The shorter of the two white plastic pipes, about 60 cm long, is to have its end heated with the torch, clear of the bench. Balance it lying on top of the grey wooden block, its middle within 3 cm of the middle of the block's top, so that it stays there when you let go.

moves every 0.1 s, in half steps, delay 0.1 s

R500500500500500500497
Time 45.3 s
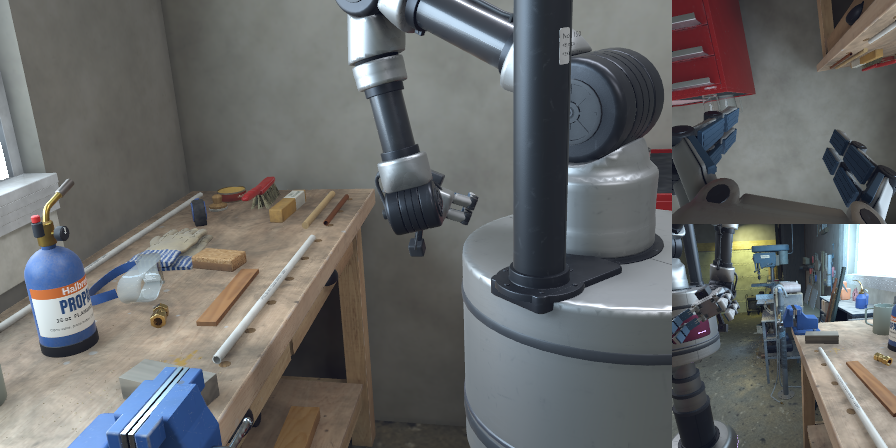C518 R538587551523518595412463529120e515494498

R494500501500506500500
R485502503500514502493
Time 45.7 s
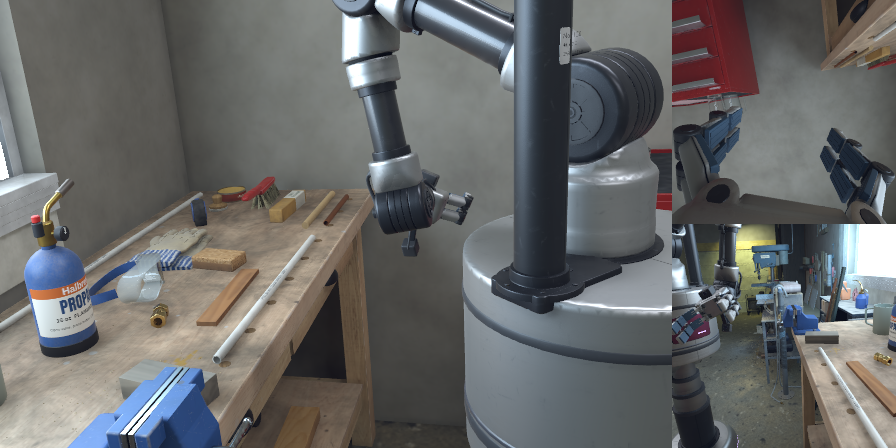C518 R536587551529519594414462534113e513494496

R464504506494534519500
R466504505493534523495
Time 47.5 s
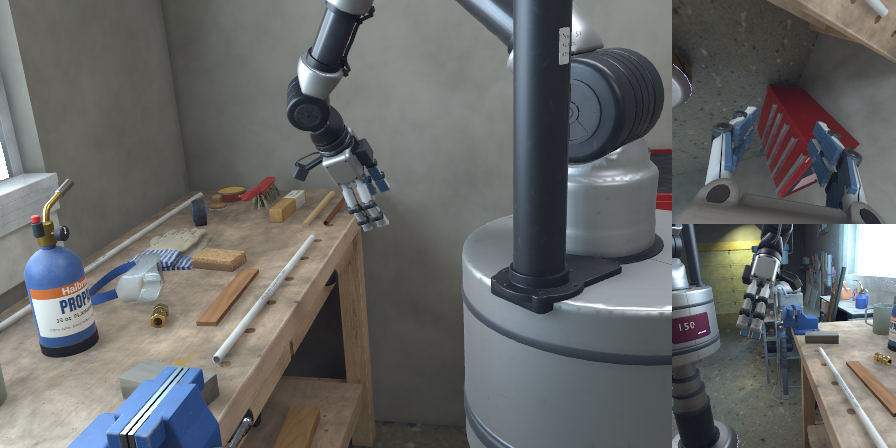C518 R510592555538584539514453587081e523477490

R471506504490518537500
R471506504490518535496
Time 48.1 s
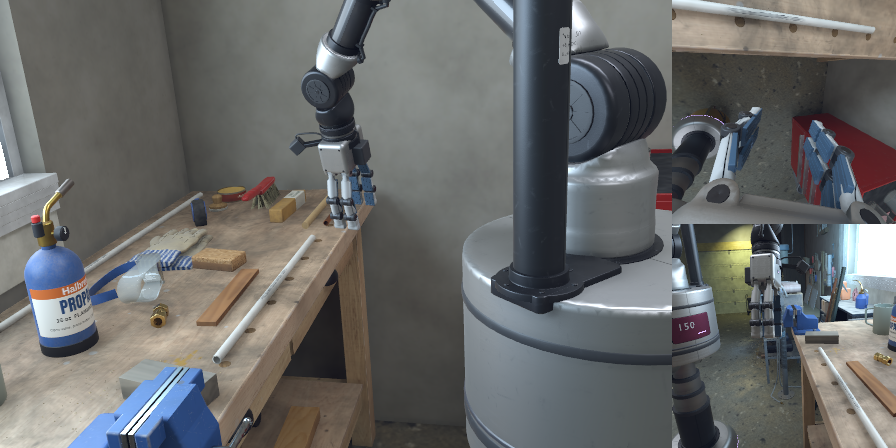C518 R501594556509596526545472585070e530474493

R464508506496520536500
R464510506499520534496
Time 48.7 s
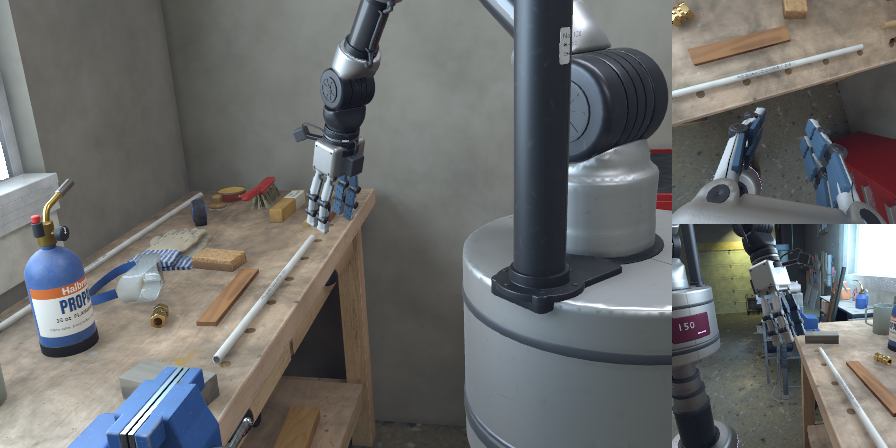C518 R489596559480594527570494571059e533474496

R455516509511528527500
R453516508511528523500
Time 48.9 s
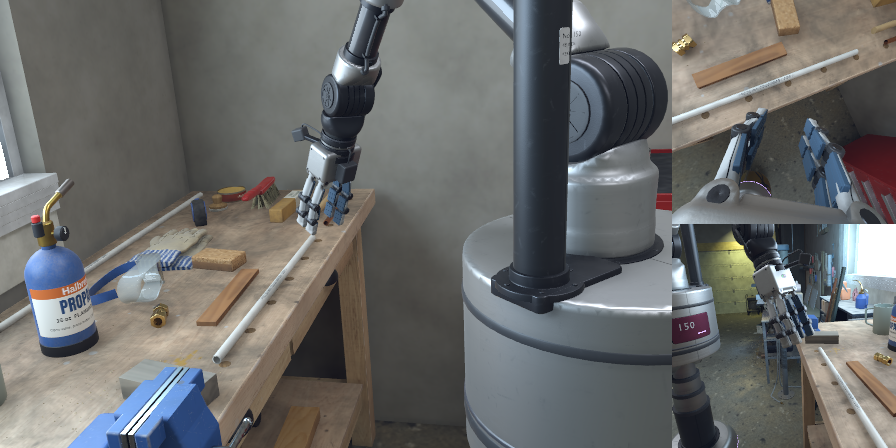C518 R484598560473590533577500564055e532476496

R454514506512526519496
R462514506512522511500
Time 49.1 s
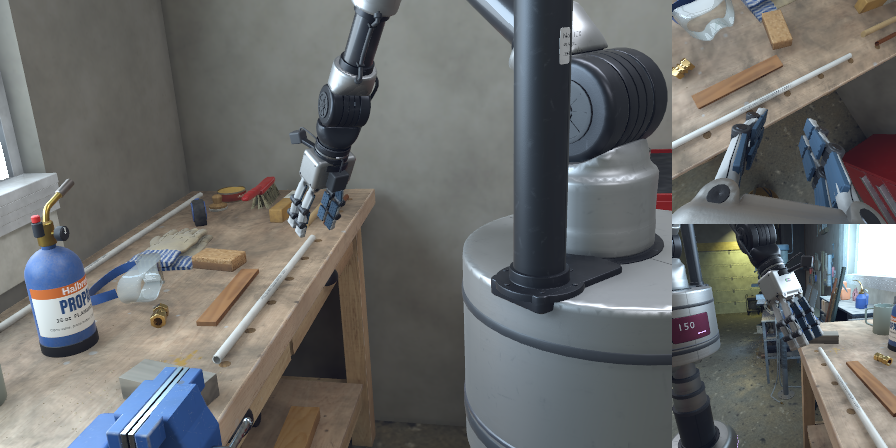C518 R480599561470587539583504556055e530477496

R470512506511520505500
R470512506511518505496
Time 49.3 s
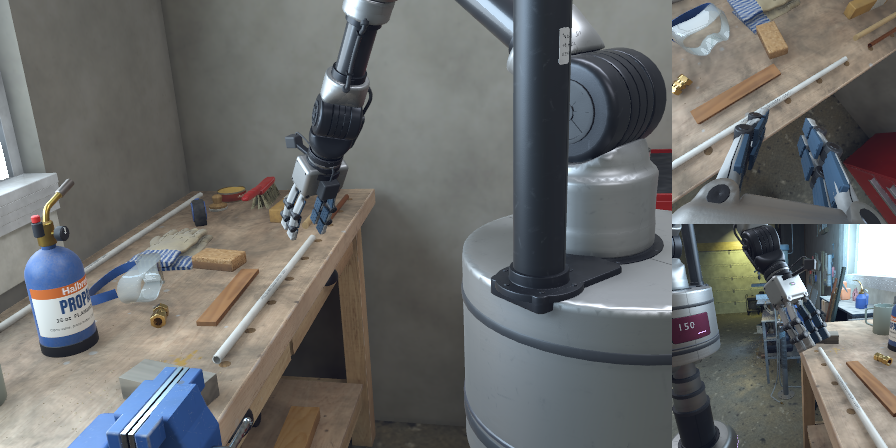C518 R476601562470584545587504550052e527479496

R464516506513522505500
R457520511518530504500
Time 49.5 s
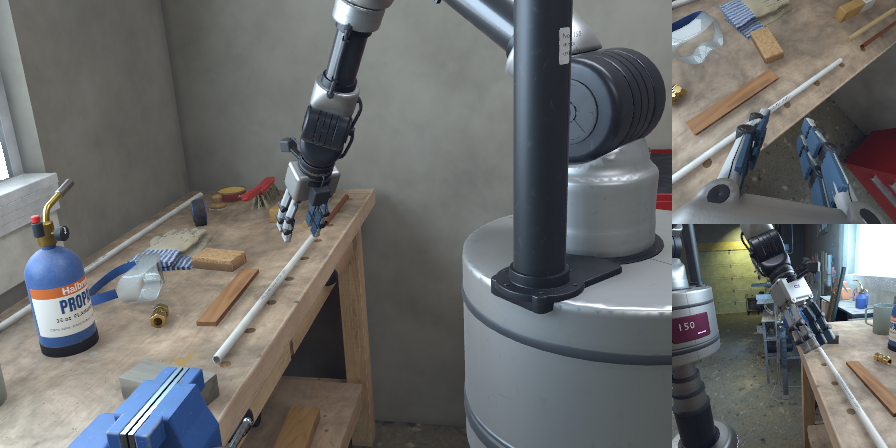C518 R473602562472581551590504544047e523481495

R455526511518534500500
R455528509519536498500
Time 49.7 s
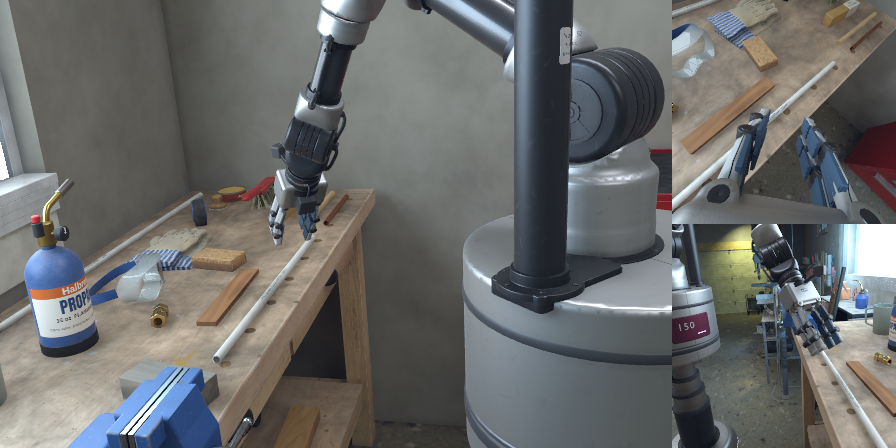C518 R469604564477578559594502534048e518485494

R459528508517538498500
R461530508515538497500
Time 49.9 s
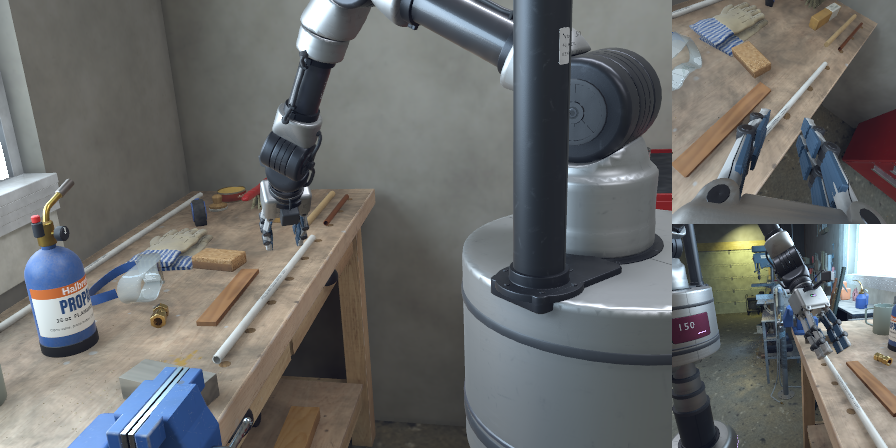C518 R464607565486574566598499521048e512491492

R466532507511538498500
R470532506508540500500
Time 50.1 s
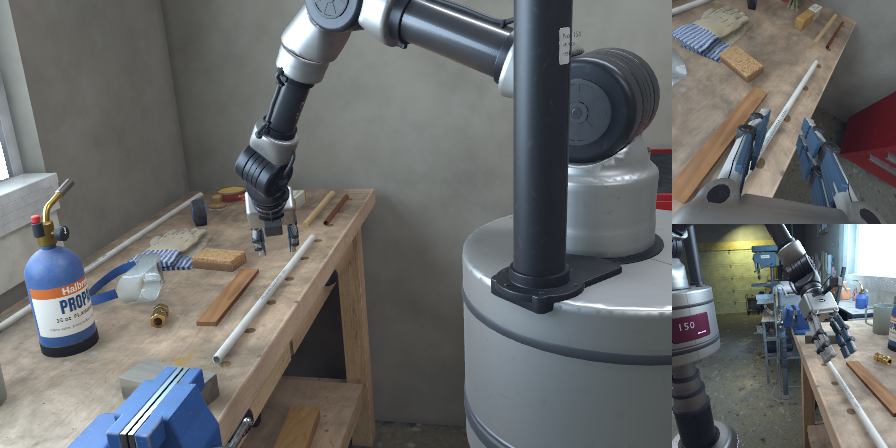C518 R460610565496571571600498508048e505499490

R474530505505538503500
R479526502501530504500
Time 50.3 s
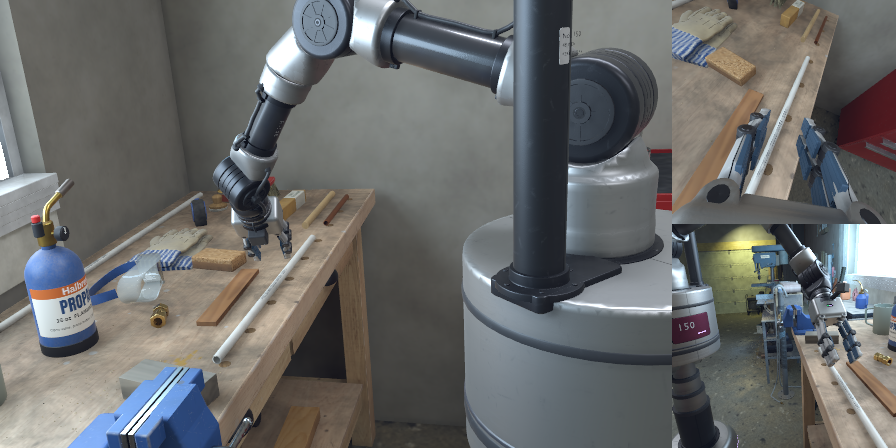C518 R458614566507569572600498493048e501507489

R487520501499522504500
R491514502499516504500
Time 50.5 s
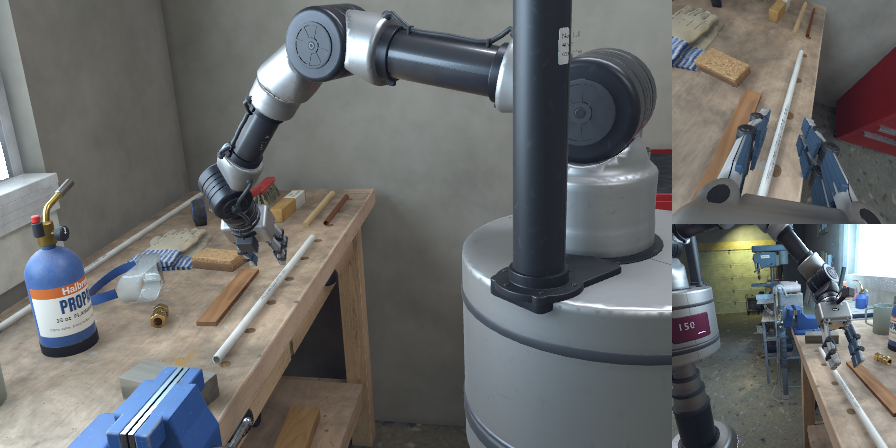C518 R456616566513569571599499483048e498514488

R496510501500510502500
hold
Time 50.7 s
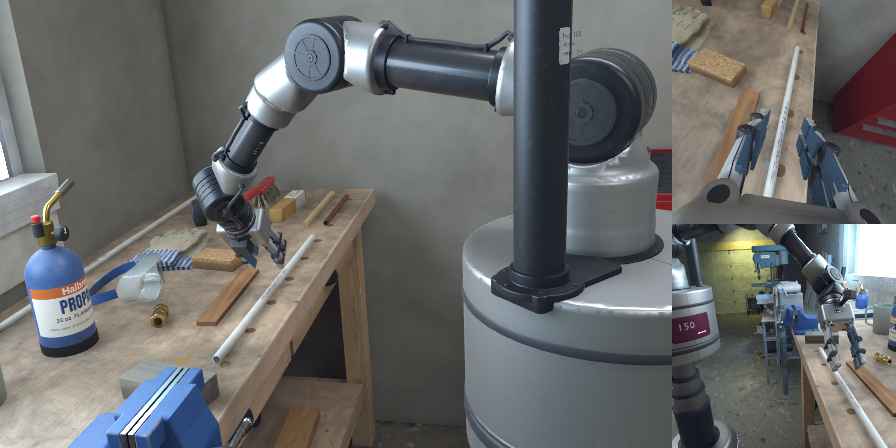C518 R455618566516570570597500478048e497518488

hold
R502512509500500500490
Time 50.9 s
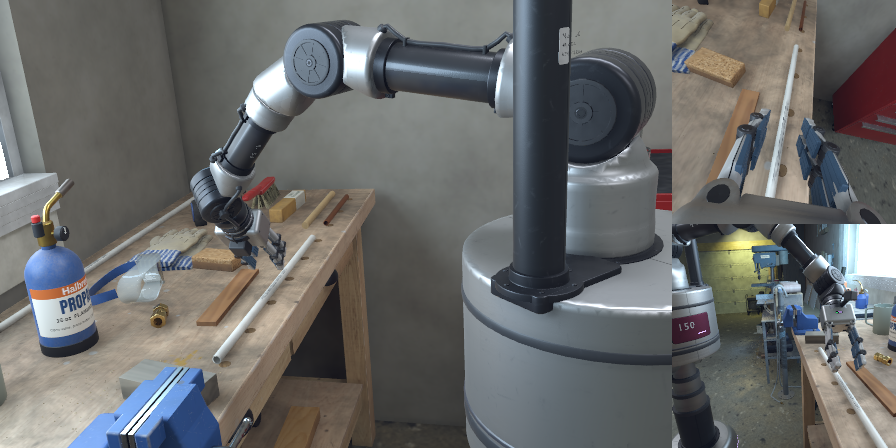C518 R455618566517570570597500477048e496519488

R504528517
R506540522500502500500
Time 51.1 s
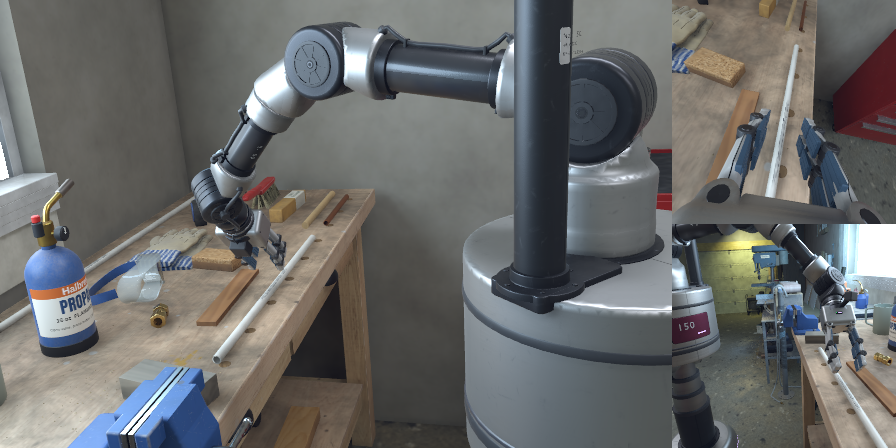C518 R455619567517570570597500476048e496520489

R504540517
R504536511
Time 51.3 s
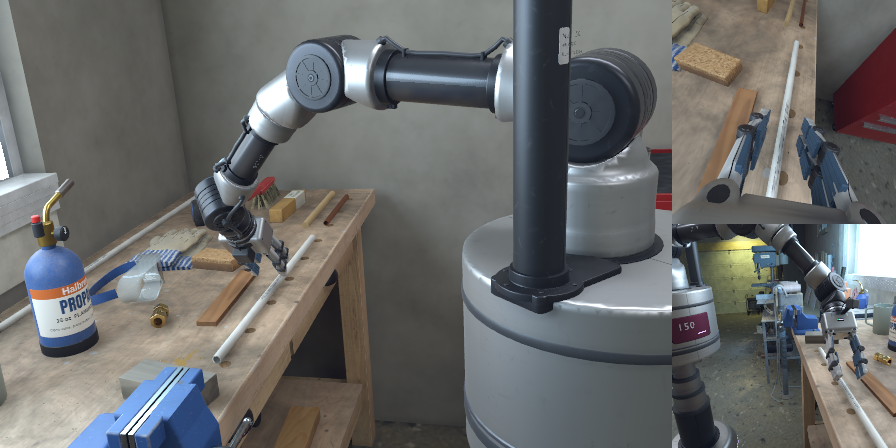C518 R456624570518570569597500476048e497524490

R502532509
R501526506
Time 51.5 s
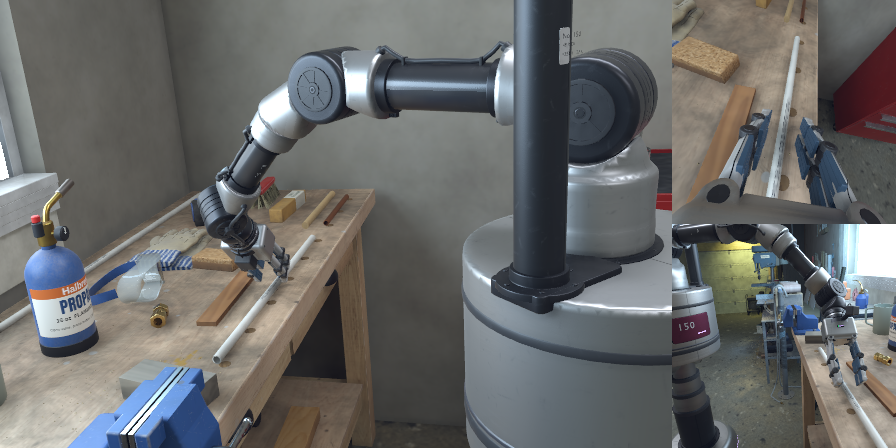C518 R456627570518570570597500476040e497528491

R502522502
R500516500
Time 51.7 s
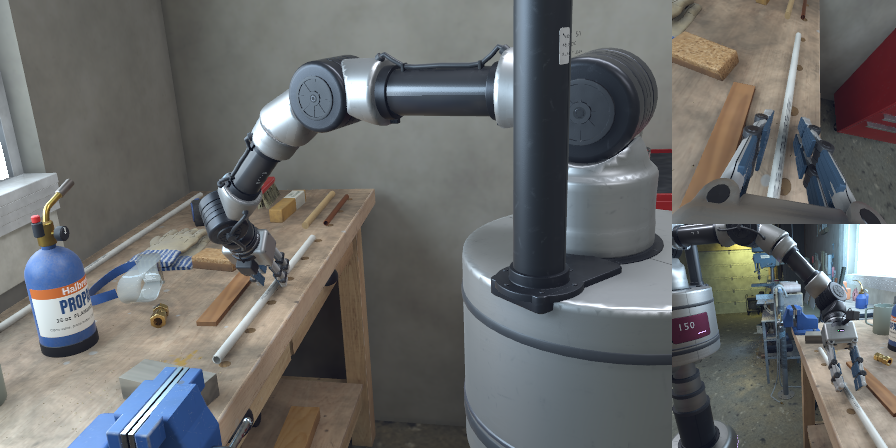C518 R456630571518570570597500476038e497531491

R500510500
hold
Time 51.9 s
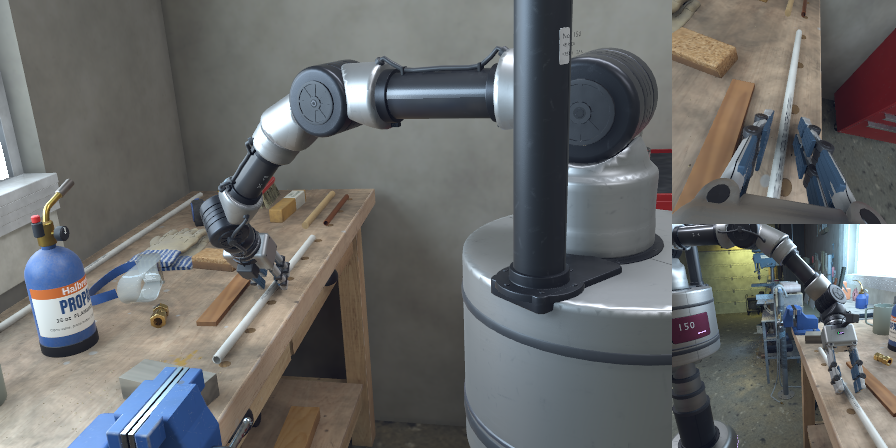C518 R456631571518570570597500476038e497533491

R500502500
hold
R500502500500502500490
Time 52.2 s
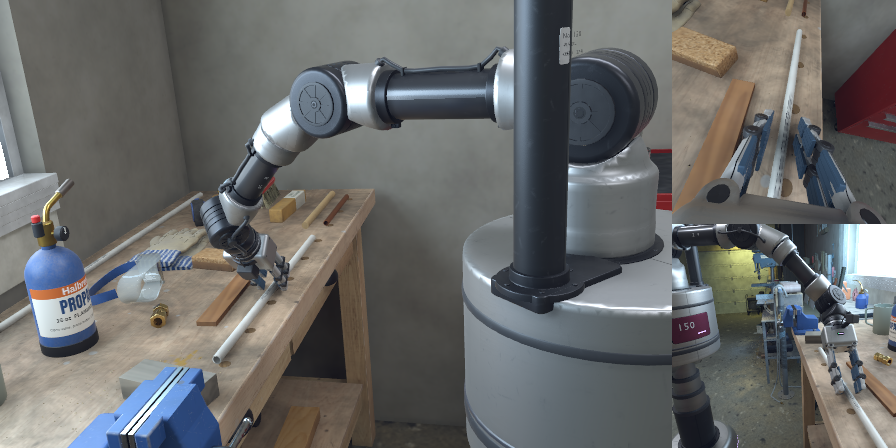C518 R456631571517570570597500476038e497533491

R500502500500502500490
R500502500500500500490
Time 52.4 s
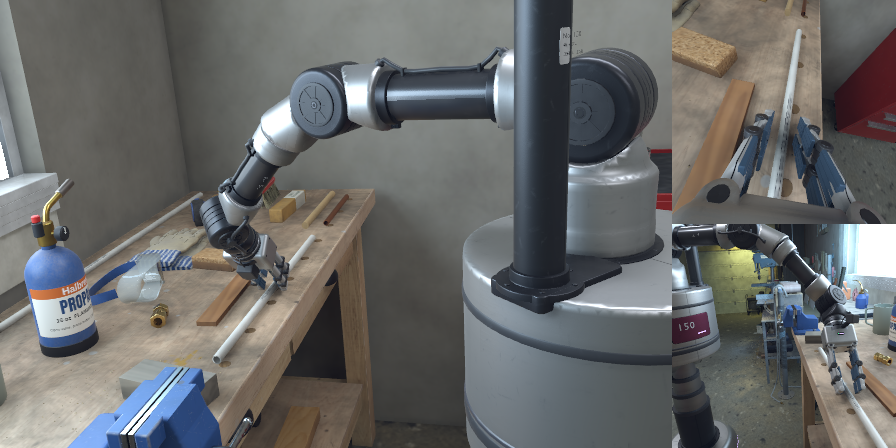C518 R456631571518570570597500475034e497534491

R500502500500500500470
hold
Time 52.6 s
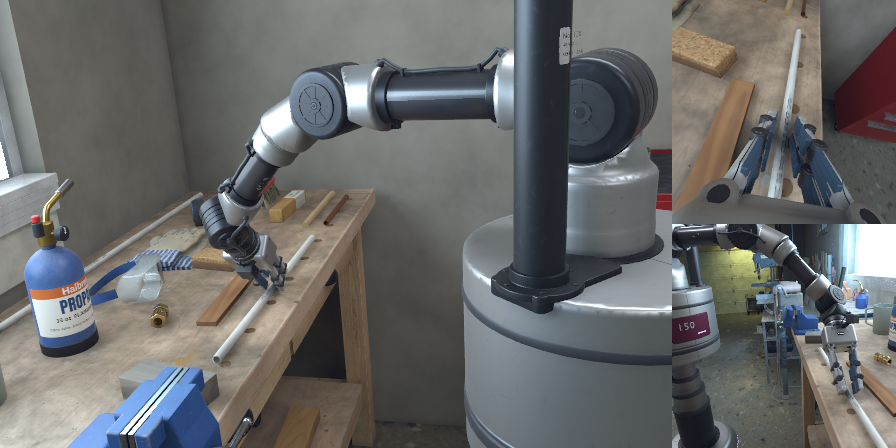C518 R456631571518570570597500475026e497534491

hold
hold
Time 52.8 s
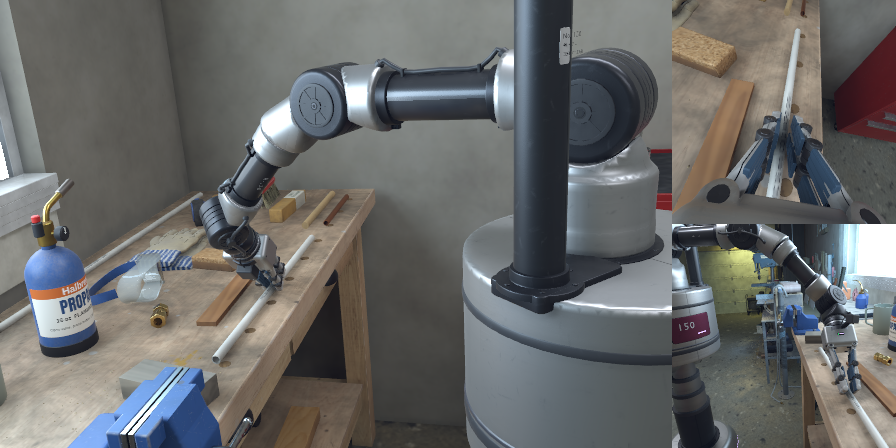C518 R456632571518570569597500475016e497534491

hold
hold
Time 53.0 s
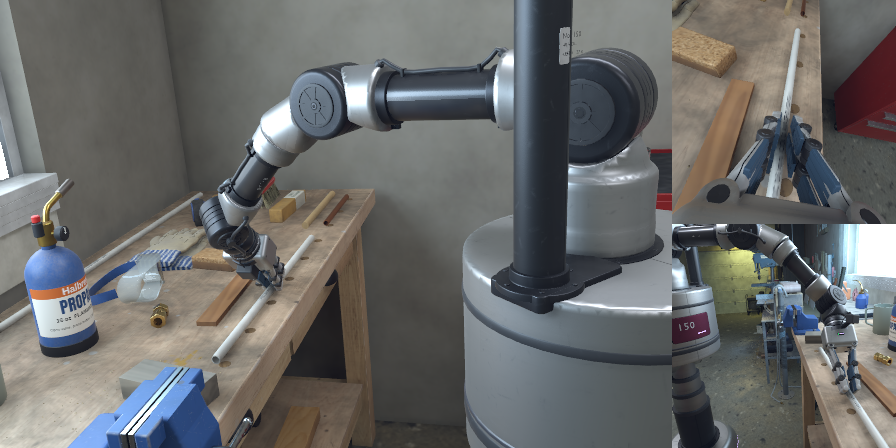C518 R456632571518570569597500475015e497534491

hold
hold
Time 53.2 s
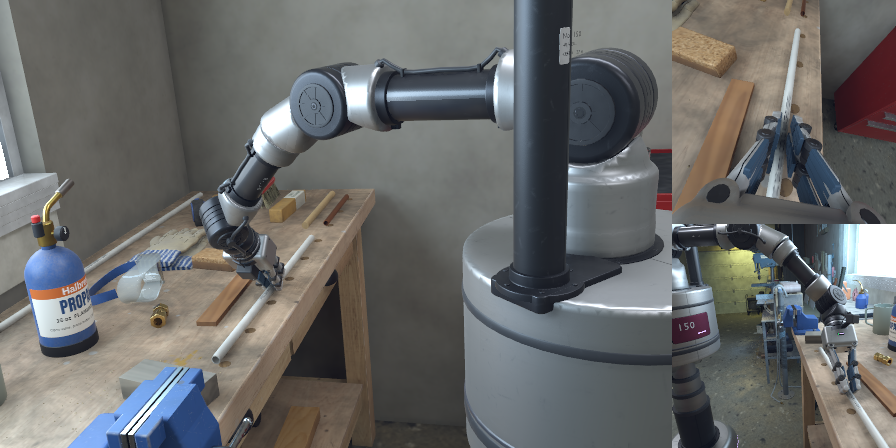C518 R456632571518570569597500475015e497534491

hold
R500484500
R500464500
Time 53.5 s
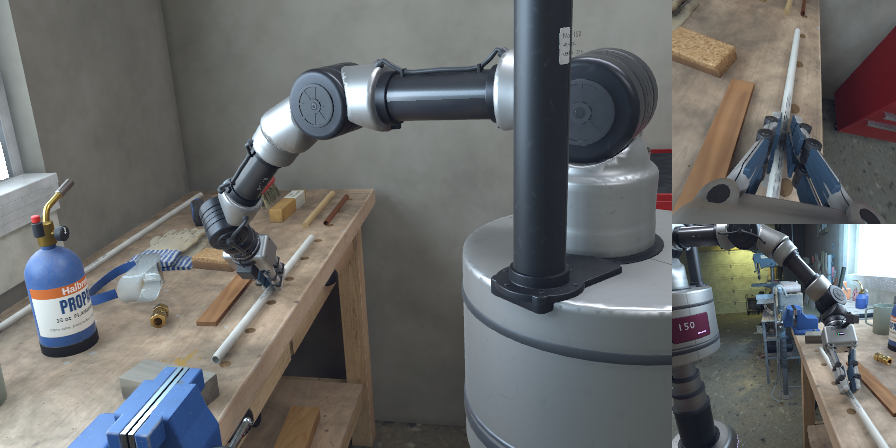C518 R456632571518570569597500475015e497534491

R500438502
R500430500
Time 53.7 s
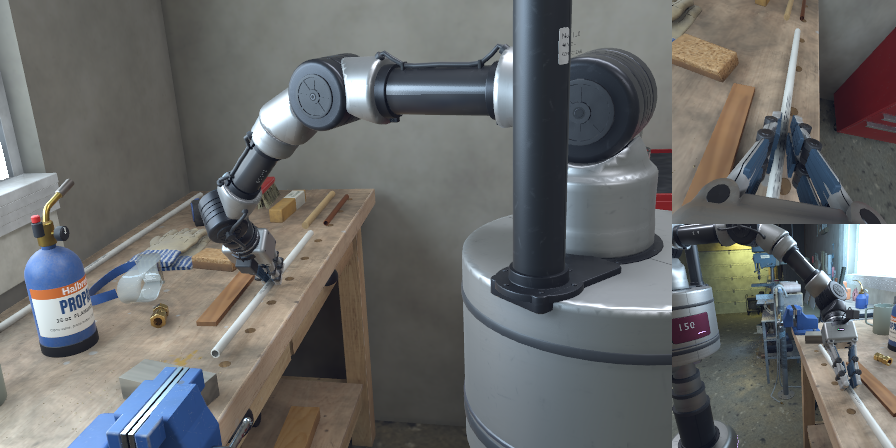C518 R456629571518570570597500475015e497531491

R500436502
R500456500
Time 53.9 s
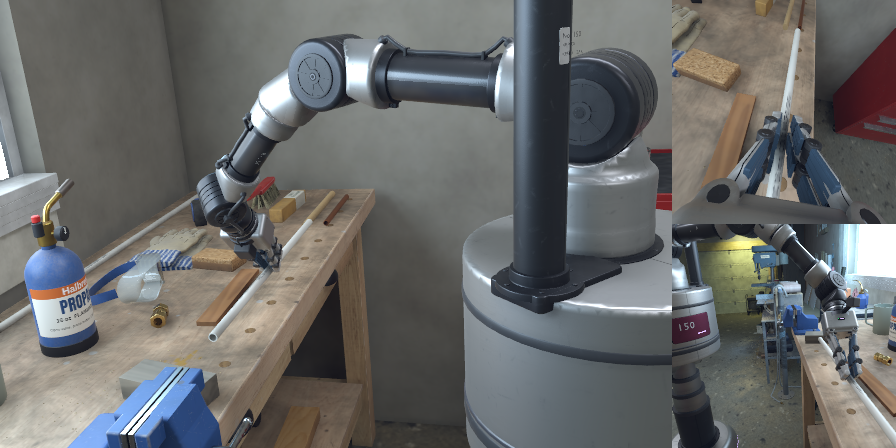C518 R456620571518570570597500475015e497524491

R502478500
R500492500
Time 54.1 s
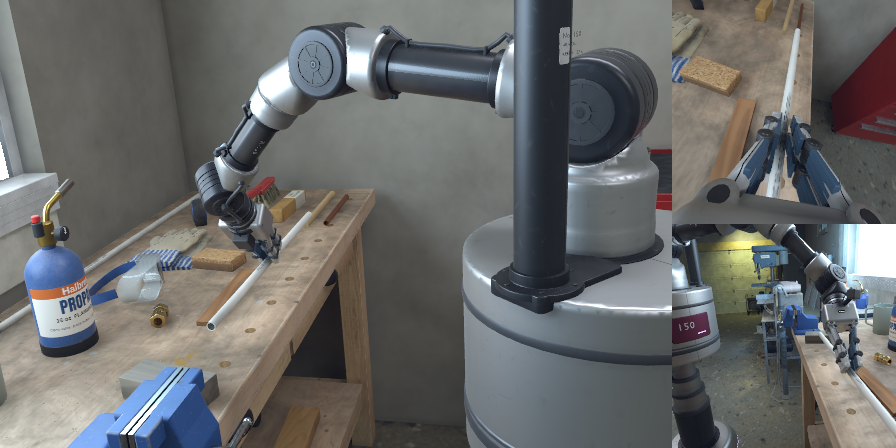C518 R456616571518570569597500475015e498520491

hold
hold
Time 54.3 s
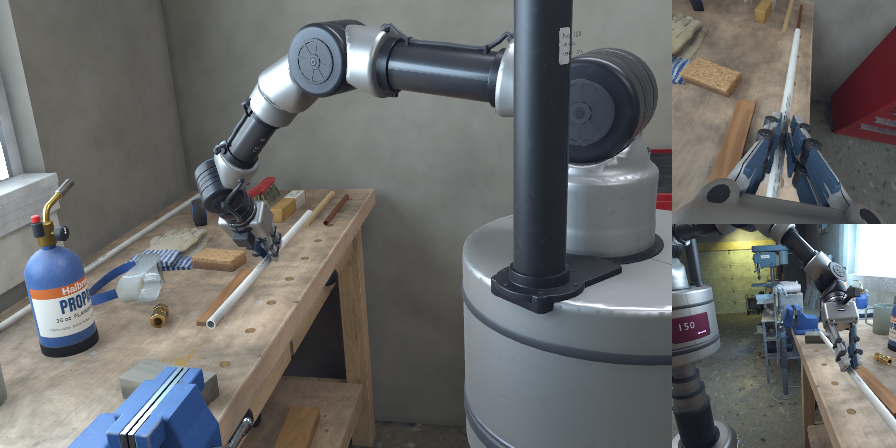C518 R456615571518570569597500475015e498519491

R500498480500492500500
R500496455500482500500
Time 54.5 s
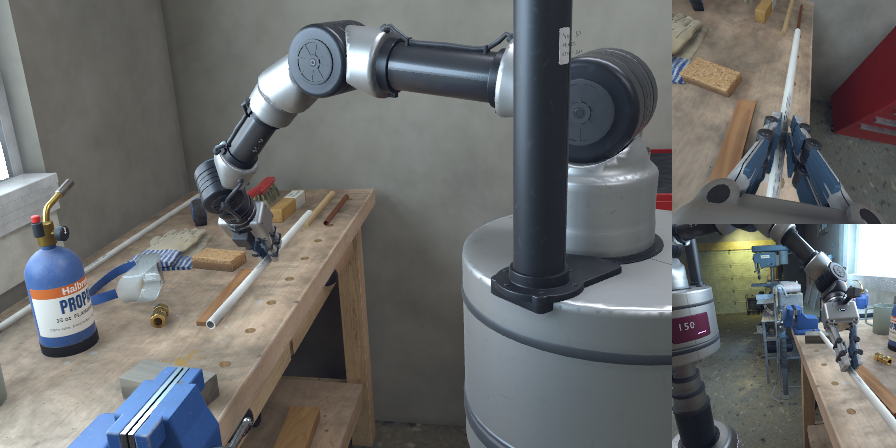C518 R456616571518570570597500475015e498519491

R500494424500472500500
R501494404500468500500
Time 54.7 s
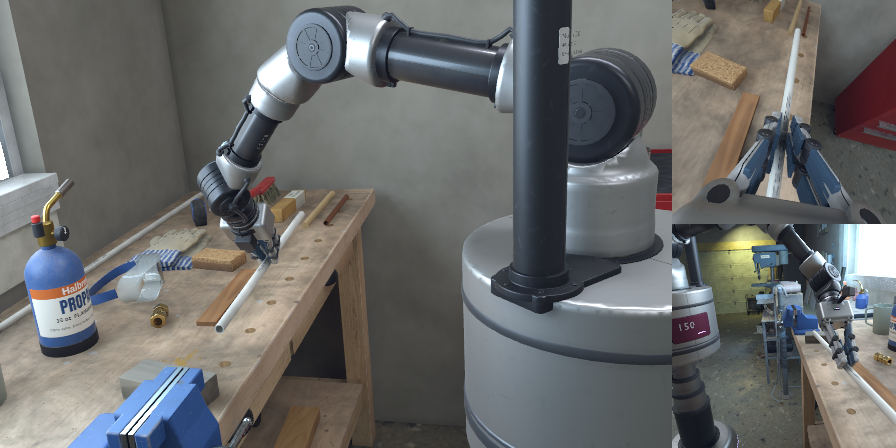C518 R456615567514569571598500481015e498515489

R502496390498464500500
R500496387498462500500
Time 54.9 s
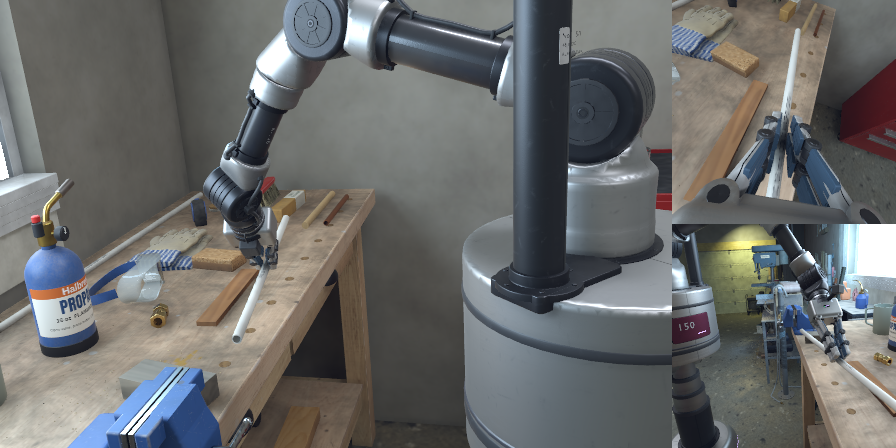C518 R456615555503569572600501496015e498507485

R500496387498460500500
R500496387498460500500
